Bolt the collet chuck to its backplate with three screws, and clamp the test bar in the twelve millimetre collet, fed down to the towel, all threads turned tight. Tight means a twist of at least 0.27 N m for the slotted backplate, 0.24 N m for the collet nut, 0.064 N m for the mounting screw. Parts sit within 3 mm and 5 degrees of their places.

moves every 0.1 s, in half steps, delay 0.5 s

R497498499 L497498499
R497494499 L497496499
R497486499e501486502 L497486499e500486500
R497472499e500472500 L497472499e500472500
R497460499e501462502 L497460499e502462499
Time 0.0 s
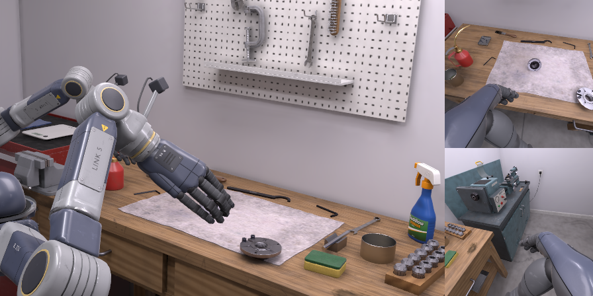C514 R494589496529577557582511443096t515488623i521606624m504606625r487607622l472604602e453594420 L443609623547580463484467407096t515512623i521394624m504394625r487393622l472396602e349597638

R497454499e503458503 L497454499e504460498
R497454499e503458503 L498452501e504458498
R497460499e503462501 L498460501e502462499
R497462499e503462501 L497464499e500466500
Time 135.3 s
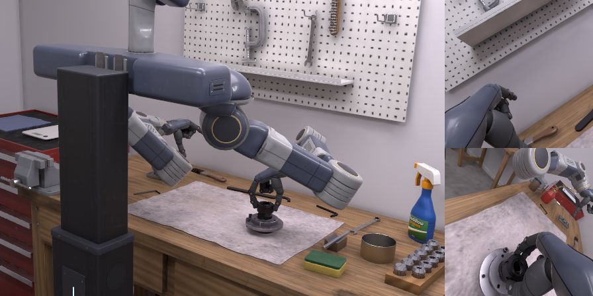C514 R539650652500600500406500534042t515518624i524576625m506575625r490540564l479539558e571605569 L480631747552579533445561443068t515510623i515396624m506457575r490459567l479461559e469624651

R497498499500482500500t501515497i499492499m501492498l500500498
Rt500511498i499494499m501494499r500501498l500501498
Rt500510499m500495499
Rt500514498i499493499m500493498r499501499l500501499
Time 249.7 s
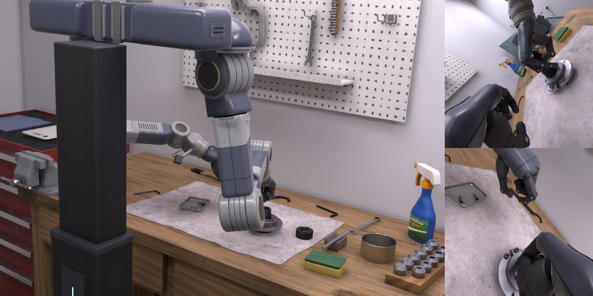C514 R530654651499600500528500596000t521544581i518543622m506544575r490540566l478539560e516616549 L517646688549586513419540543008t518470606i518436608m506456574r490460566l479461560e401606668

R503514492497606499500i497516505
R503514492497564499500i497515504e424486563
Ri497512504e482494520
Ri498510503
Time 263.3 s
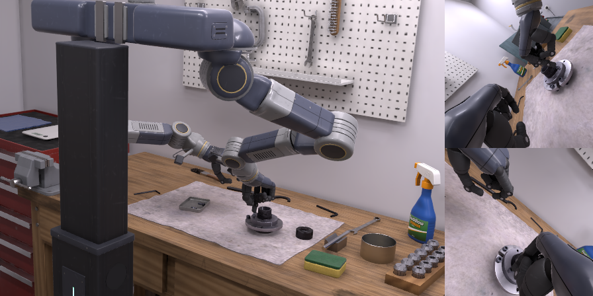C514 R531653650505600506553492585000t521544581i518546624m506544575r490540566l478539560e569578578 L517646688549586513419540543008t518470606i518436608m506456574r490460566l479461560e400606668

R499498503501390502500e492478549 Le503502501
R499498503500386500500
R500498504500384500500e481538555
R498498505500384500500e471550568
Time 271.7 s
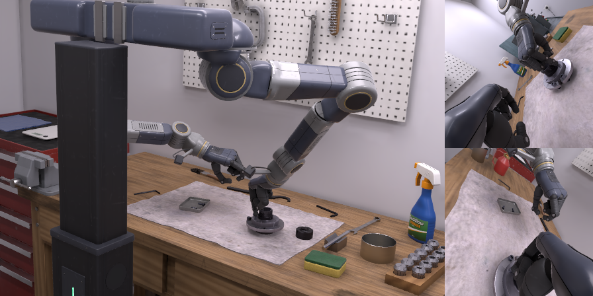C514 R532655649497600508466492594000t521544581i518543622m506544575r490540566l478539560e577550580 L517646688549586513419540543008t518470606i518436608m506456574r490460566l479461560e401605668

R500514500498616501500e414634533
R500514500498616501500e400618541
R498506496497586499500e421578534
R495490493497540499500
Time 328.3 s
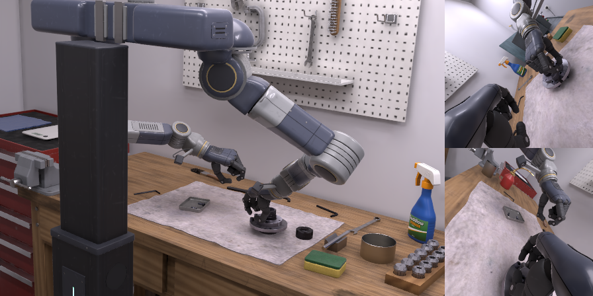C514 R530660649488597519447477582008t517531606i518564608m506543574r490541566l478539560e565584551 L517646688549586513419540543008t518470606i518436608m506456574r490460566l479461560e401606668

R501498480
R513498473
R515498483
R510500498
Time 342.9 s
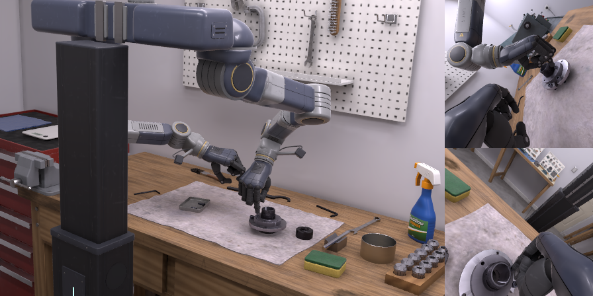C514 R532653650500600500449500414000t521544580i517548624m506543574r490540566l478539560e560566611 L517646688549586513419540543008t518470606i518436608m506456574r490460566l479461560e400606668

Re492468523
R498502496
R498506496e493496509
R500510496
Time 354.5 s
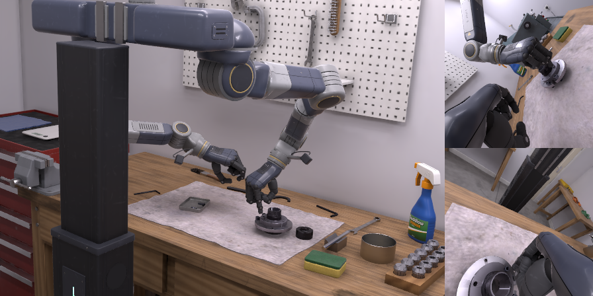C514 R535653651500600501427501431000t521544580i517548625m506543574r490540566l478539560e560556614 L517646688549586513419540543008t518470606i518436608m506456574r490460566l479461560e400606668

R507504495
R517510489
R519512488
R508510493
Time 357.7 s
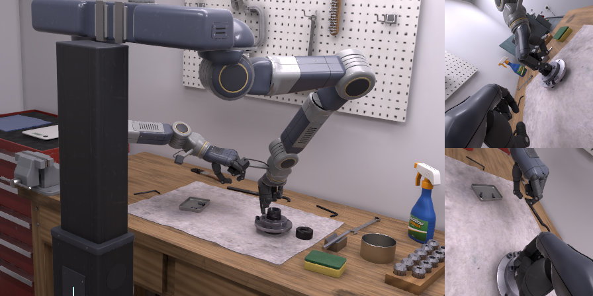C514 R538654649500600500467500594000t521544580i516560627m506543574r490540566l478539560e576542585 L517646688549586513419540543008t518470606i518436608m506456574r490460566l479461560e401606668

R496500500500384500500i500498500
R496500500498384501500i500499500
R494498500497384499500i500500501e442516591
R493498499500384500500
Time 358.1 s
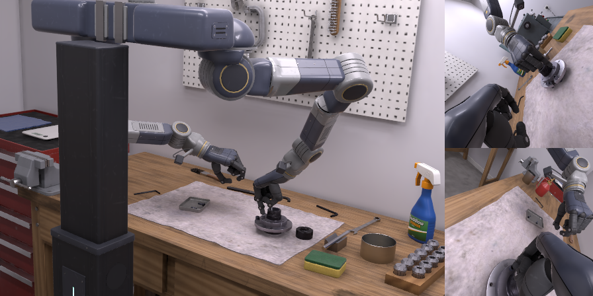C514 R538653649500600501410500544000t521544580i517551625m506543574r490540566l478539560e575547588 L517646688549586513419540543008t518470606i518436608m506456574r490460566l479461560e400606668

R495498498500414500500
R497498499499462498500
hold
hold
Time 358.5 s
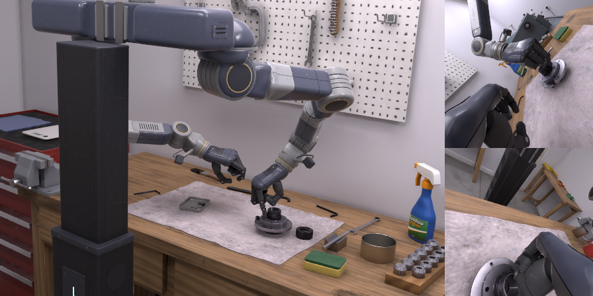C514 R538654649500600500409500459000t521544580i517548624m506543574r490540566l478539560e567555604 L518646688549586513419540543008t518470606i518436608m506456574r490460566l479461560e400606668

R499500498500500500500
hold
R497504499
R495510498
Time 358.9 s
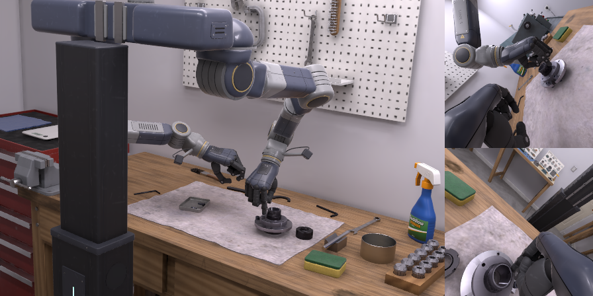C514 R537653649500600500449500414000t521544580i518547624m506543574r490540566l478539560e559556616 L517646688549586513419540543008t518470606i518436608m506456574r490460566l479461560e400606668

R495512498
R498508496
R498512496
R498516496
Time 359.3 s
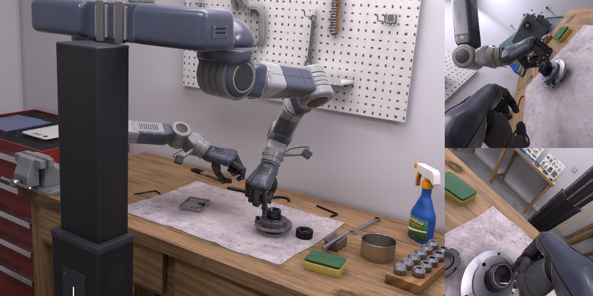C514 R537653649500600500449500414000t521544580i518547624m506543574r490540566l478539560e559556616 L517646688549586513419540543008t518470606i518436608m506456574r490460566l479461560e400606668

R498516496501526502500
R499516498503568501500i499503501
R502516499502594499500
R503516501500600500500i498507502
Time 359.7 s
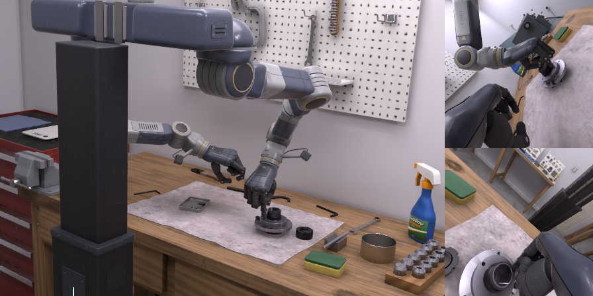C514 R537655649500600500449500414000t521544580i518546624m506543574r490540566l478539560e558557616 L517646688549586513419540543008t518470606i518436608m506456574r490460566l479461560e400606668

R503516501501602502500i498508503
R503514501502602499500i498509503
R503514501502602499500i498510503
R504514500502602499500i498509503
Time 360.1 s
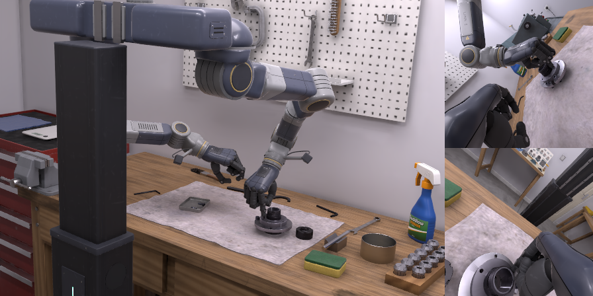C514 R536655648500600500430500429000t521543580i518543623m506543574r490540566l478539560e562558612 L517646688549586513419540543008t518470606i518436608m506456574r490460566l479461560e401606668

R504514500500602500500i498511504
R504514500500602500500i497512505
R504512498503590501500i497514505
R502512495503574501500
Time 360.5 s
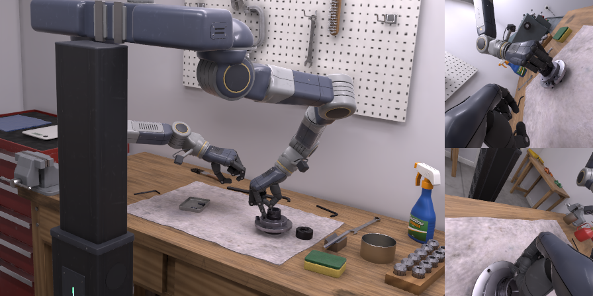C514 R536655649500600499400500497000t521543580i518542622m506543574r490540566l478539560e572558594 L517646688549586513419540543008t518470606i518436608m506456574r490460566l479461560e401606668

R501512497500564500500i497515505
R500512500500560500500i497516505e490476545
R500512500502556499500i497516505e494504522
R503514497499554498500i497518505e497518510
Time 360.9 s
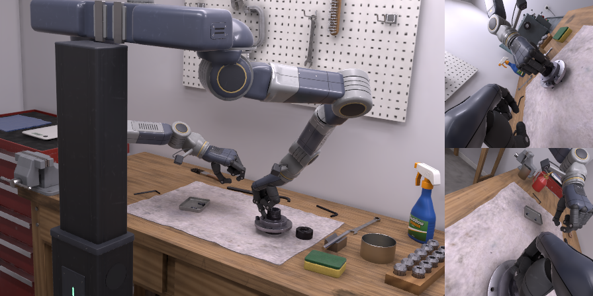C514 R537656650500600499426501567000t521544580i519539621m506543574r490540566l478539560e576552582 L517646688549586513419540543008t518470606i518436608m506456574r490460566l479461560e401606668

R502514495499554498500i496519505e498530505
R503506492499544498500i496520505e503530490
R503494490500522500500i496519505e506516478
R502488495500488500500i497519504e506496478
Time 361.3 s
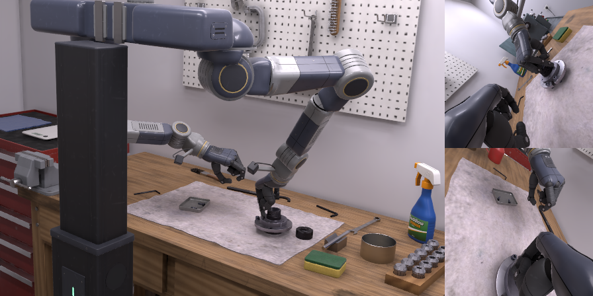C514 R537655650499600500468500595000t521543581i518541622m506543574r490540566l478539560e575543588 L517646688549586513419540543008t518470606i518436608m506456574r490460566l479461560e401606668

R499492498500442500500i499503501
R497494499500410500500i501495499
R497496497500400500500i501493499
R498498496500400500500e500512506
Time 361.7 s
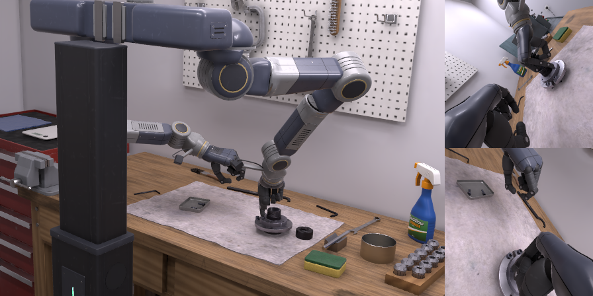C514 R537655649500600500505500600000t521544580i517546624m506543574r490540566l478539560e575546588 L517646688549586513419540543008t518470606i518436608m506456574r490460566l479461560e401606668

R499498498500400500500i501493498
R498500501500398500500e491540530
R498500501500398500500e486552536
R497500499498400501500
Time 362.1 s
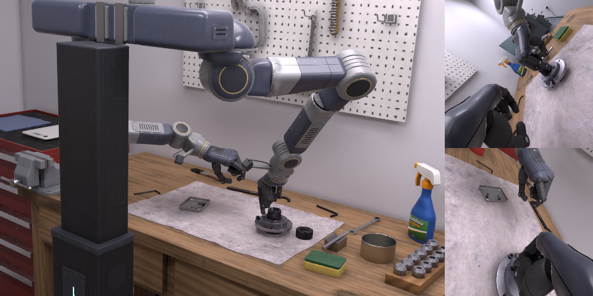C514 R538654649500600500469500595000t521544580i516557627m506543574r490540566l478539560e576542585 L518646688549586513419540543008t518470606i518436608m506456574r490460566l479461560e400606668

R497498499498402501500e468532569
R496498500500400500500
R493500499499400498500e454520577
R493498499499400498500e452526573
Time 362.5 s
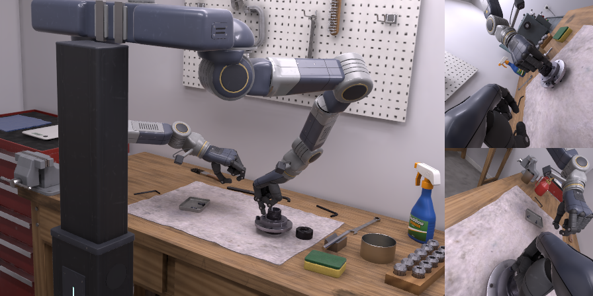C514 R538653649500600501412500547000t521544580i517547624m506543574r490540566l478539560e575547588 L517646688549586513419540543008t518470606i518436608m506456574r490460566l479461560e401606668

R495498498498400501500
R497498499500420500500
R497498499499460498500
R498500496499488498500
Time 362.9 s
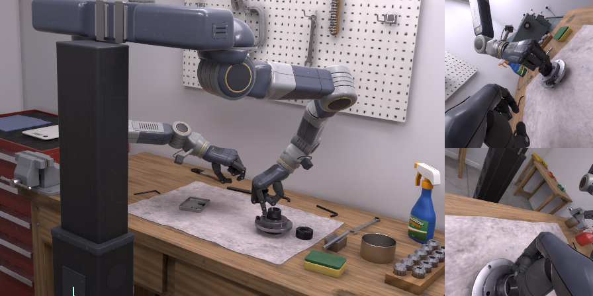C514 R538654649500600501404500472000t521544580i517547624m506543574r490540566l478539560e569554602 L517646688549586513419540543008t518470606i518436608m506456574r490460566l479461560e400606668

hold
hold
hold
R498500501
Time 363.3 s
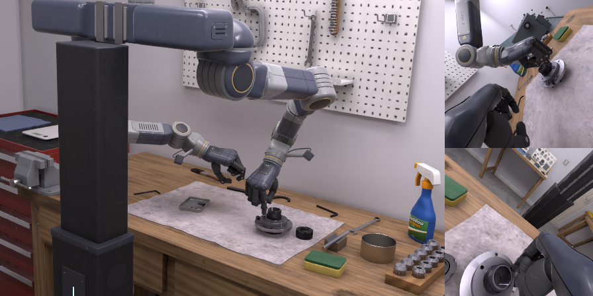C514 R537653649499600500445500417000t521544580i517547624m506543574r490540566l478539560e560556615 L517646688549586513419540543008t518470606i518436608m506456574r490460566l479461560e400606668

R497502503500502500500
R495502504
R497502503
R498500501
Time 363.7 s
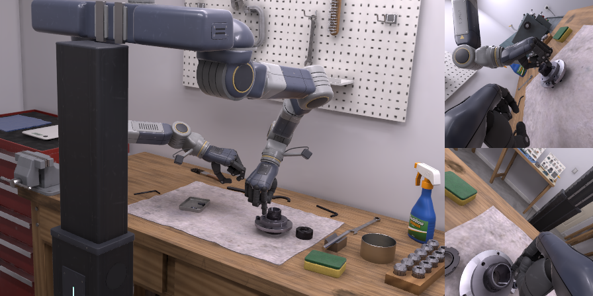C514 R537654649500600500450500414000t521544580i517547624m506543574r490540566l478539560e559556616 L517646688549586513419540543008t518470606i518436608m506456574r490460566l479461560e400606668

hold
hold
hold
hold
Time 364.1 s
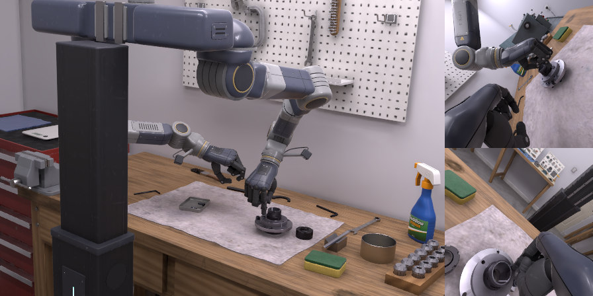C514 R537654650500600500449500414000t521544580i517547624m506543574r490540566l478539560e558557616 L517646688549586513419540543008t518470606i518436608m506456574r490460566l479461560e400606668

hold
R501498497
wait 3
R497504497
R497508497
R497508497
R498508496
R500512496
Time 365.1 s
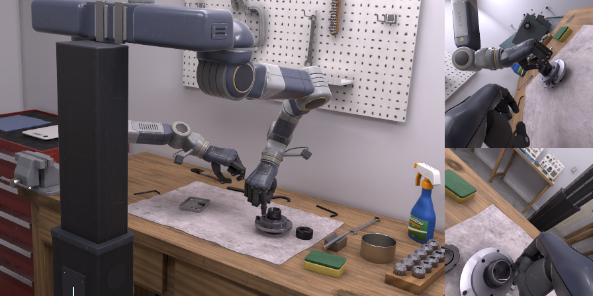C514 R537654650500600500449500414000t521544580i517547624m506543574r490540566l478539560e558557617 L517646688549586513419540543008t518470606i518436608m506456574r490460566l479461560e400606668

R503516497502508499500
R507516495502548499500
R508514493500592500500i499503501
R510514492500612500500
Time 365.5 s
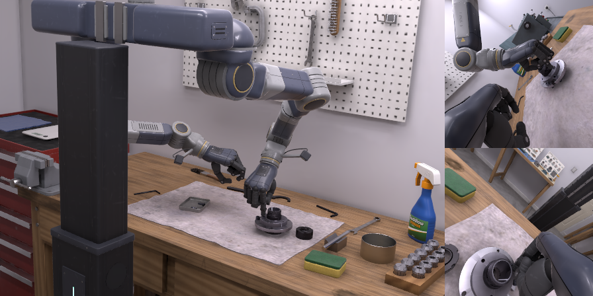C514 R536655650500600500449500414000t521544580i518546624m506543574r490540566l478539560e557558617 L517646688549586513419540543008t518470606i518436608m506456574r490460566l479461560e400606668

R509514490500616500500
R508514488500616500500i499505502
R507514486500616500500
R505514485500616500500i499506502e530484410
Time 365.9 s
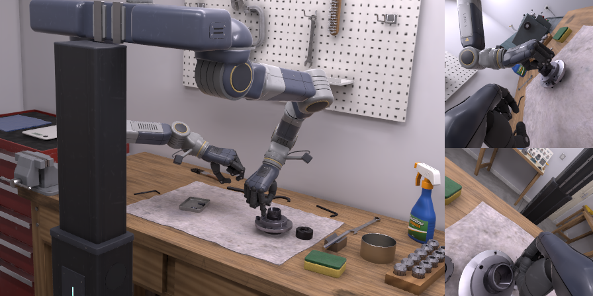C514 R536655650500600500429500430000t521543580i518544623m506543574r490540566l478539560e560559614 L517646688550586513419540543008t518470606i518436608m506456574r490460566l479461560e401606668

R501514487498616501500i499508503
R499514487498610501500i499509503
R495514489498602501500
R494514490499582503500i498509503
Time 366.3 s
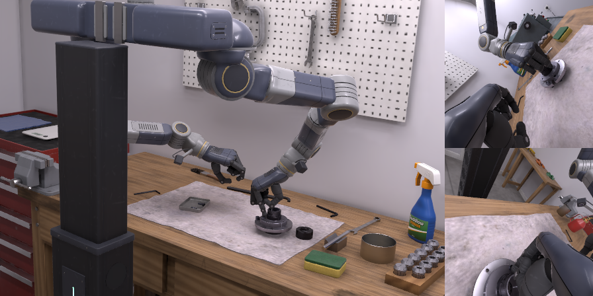C514 R537655650500600500400500509000t521543580i518544623m506543574r490540566l478539560e572559594 L517646688549586513419540543008t518470606i518436608m506456574r490460566l479461560e401606668

R493514492501558502500i498510503e493484535
R493514492498544501500e495508519
R494514491497538499500i498511503e497516510
R492514490498538501500i498512503e499526503
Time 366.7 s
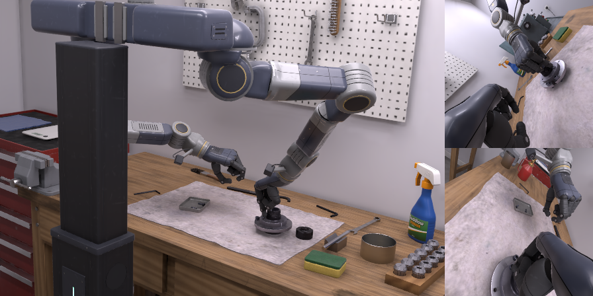C514 R538655649500600500441500581000t521544580i518545624m506543574r490540566l478539560e577550580 L517646688549586513419540543008t518470606i518436608m506456574r490460566l479461560e401606668

R493514492498540501500i498512503e503536490
R492514497498560501500e502570473
R490514497499588503500i498512503e495608465
R490514496499606503500e479626485
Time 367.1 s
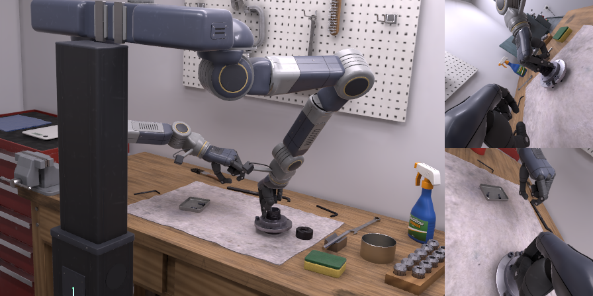C514 R538655649500600501481499598000t521544580i518545623m506543574r490540566l478539560e576543587 L517646688549586513419540543008t518470606i518436608m506456574r490460566l479461560e401606668

R492514497498614501500e462626513
R492514497498586501500e461594522
R495514498498538501500i498513504
Ri498513504
